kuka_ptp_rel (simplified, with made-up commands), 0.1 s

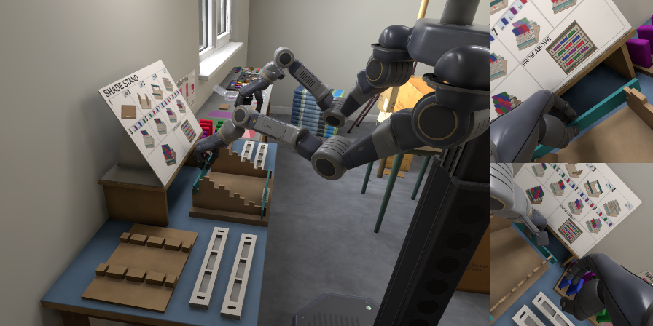R joints 62 48 -49 101 49 -91 -4, 502 -332 242, 0 0 -100, 98 21 0, 30, tips 15 24 124, 24 69 125, 6 69 125, -10 40 66, -21 39 60. L joints -47 54 21 40 -43 -57 38, 624 -142 109, 10 2 -99, -99 4 -10, 0, tips 15 -39 124, 24 -53 125, 6 -53 126, -10 -40 62, -19 -35 60. Torso joints 624. Base. Camera 391 799 644, 9 -88 -47, -99 -13 5

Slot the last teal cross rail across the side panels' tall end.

R: GRIP(30.0)
L: PTP_REL {A1 -0.05, A2 -0.44, A3 0.10, A4 0.83, A5 0.27, A6 -0.20, A7 -0.45}
